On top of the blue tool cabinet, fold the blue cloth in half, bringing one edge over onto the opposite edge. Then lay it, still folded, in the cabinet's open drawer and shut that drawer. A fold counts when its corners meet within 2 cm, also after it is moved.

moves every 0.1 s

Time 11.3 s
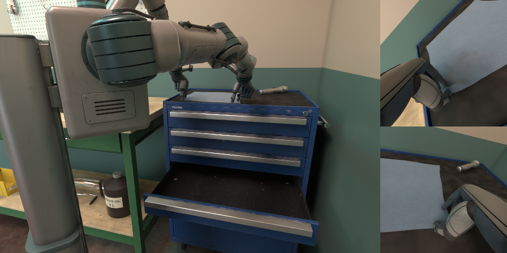C518 R555548515468590528568501574014t516524621i515571622m506536587r491531578l481532570e521492404 L491548536500600499470499405000t517462618i517441621m506465583r492470575l483469567e461436461

Rt500518495i502484498m500498496r500499496l501500497 Lt499497500i500505499m501502496r500501496l502501496
Rt502529489i504474493l502499496 Lt500496499i500505499m501502496r500501496l501501496
Rt502526489i503475492m500498496r500499496 L500504500t501487495i502515495m500501496r500501496l501500496
Rt502517493i503483493m500498496r500499496l502500496 L500505500t502482492i503518493m500501496r500501496l501500497
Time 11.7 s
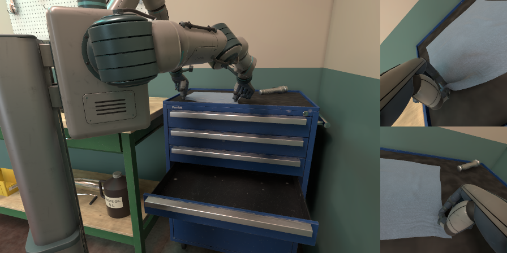C518 R555548515468590528568501574000t517544616i517553619m506534583r492530575l483531566e521493404 L491548536500600499470499405000t516460618i517445620m507467579r492471571l483470562e461436462

Rt501511496i502488495m500498496r500499496l502500496 Lt502482491i503519492m500501496r500501496l501500497
R500501501t498490506i497514503m500502504r500501504l499501505 L500501501500500500500t502477490i504523490m500501496r500501496
Rt498493506 L501501501i501523489m500501496r500501496l500500498
Rt498495505i496513503 Lt502477490i502524489m500500496r500500496
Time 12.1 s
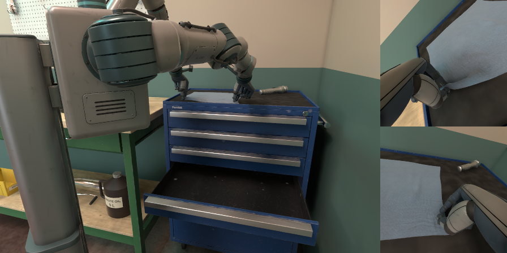C518 R555548516468590528568501574000t517541620i516561621m506536585r492531578l482532569e520493404 L491548536500600499470499405000t516458619i517444621m507468574r492472568l483470559e460435462

Rt498499503i498509502m500501503 Lt503476489i504526488r500500496l500499499
R500503500t498501502i499505501 Lm500500497l500499499
Rt498501501i499501500 Lt504476488i505528487m500500497r500500497
Rt499492501i500499500
Rt498492500i500499500 L501502501r500499497
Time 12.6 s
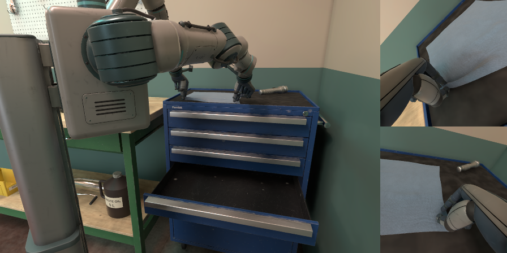C518 R555547515468590528568501574000t517542621i515566622m506537587r492531578l482532570e520493404 L491548536500600499470499405000t515456619i517443621m507468570r492472565l483469557e460435462

Rt498499500 L501503501l501500500
Rt498502501i500499500
Rt498502501
Rt498503501i500498500
